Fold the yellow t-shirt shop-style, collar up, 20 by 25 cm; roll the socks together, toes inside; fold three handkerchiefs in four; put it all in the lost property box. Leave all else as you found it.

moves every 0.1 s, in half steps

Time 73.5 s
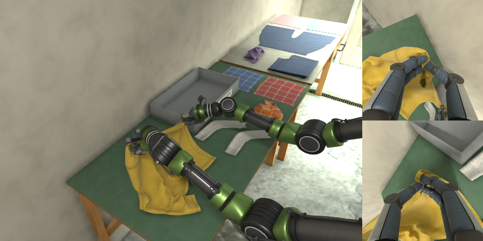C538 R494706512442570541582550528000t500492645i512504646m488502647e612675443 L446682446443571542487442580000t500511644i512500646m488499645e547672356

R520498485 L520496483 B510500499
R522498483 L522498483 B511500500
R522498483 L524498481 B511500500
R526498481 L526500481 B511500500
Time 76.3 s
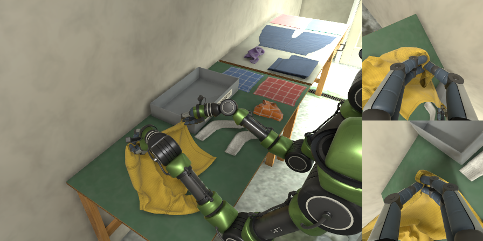C538 R494706513443570542582550528000t500492645i512504646m488502647e608703446 L446682446443571542487442580000t500511644i512500646m488499645e537699363

R535498473 L535496473 B516501499
R531500476 L533498476 B515500500
R529500476 L529500476 B514499500
R529498478 L529498478 B514500500
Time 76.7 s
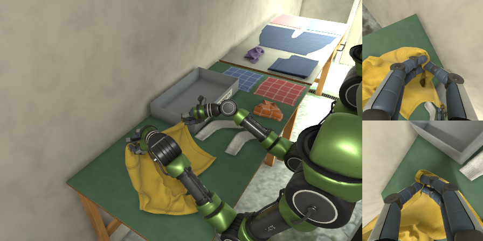C538 R494706512443570542582550528000t500492645i512504646m488502647e607705446 L446682446443571542487442580000t500511644i512500646m488499645e536701364

R530498480 L529498478 B513500499
R526498481 L527498478 B512500499
R524498481 L523500479 B511500499
R524498483 L524498481500498500500 B511500500
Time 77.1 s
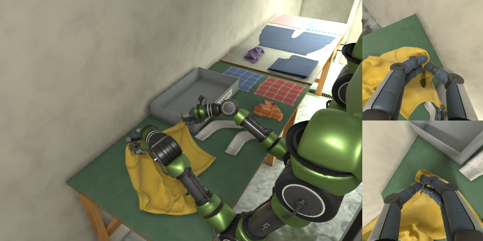C538 R495706513443570542582550527000t500492645i512504646m488502647e607706447 L446681446443571542488442580000t500511644i512500646m488499645e535703365

R522498483 L522498483 B510500500
R518500486 L520498485 B509500500
R517500488 L519498488 B507500499
R517498488 L516498486 B506500500
